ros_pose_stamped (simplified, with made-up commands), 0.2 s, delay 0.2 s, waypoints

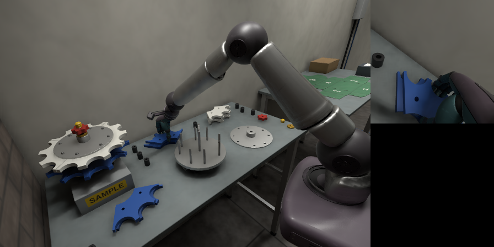R 706 -20 882, 0 0 -100, 96 -29 0, 54, tips 15 12 124, 20 85 125, 4 78 125, -12 84 121, -27 78 109. Base. Camera 112 516 1374, 57 -67 -48, -79 -61 -8
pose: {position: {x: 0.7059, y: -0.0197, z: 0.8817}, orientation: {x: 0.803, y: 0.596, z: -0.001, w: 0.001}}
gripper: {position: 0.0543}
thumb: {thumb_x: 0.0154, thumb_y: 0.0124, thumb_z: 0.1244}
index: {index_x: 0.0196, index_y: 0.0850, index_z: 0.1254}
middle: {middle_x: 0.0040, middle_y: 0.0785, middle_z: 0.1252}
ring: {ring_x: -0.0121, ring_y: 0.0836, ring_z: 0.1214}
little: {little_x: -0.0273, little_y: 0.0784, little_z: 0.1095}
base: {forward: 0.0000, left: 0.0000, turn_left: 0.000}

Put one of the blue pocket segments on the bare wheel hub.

pose: {position: {x: 0.6358, y: -0.0110, z: 0.9917}, orientation: {x: 0.776, y: 0.630, z: -0.001, w: 0.002}}
gripper: {position: 0.0404}
thumb: {thumb_x: 0.0159, thumb_y: 0.0388, thumb_z: 0.1193}
index: {index_x: 0.0202, index_y: 0.0677, index_z: 0.1241}
middle: {middle_x: 0.0041, middle_y: 0.0713, middle_z: 0.1239}
ring: {ring_x: -0.0121, ring_y: 0.0805, ring_z: 0.1209}
little: {little_x: -0.0272, little_y: 0.0782, little_z: 0.1095}
base: {forward: -0.0006, left: -0.0004, turn_left: 0.000}
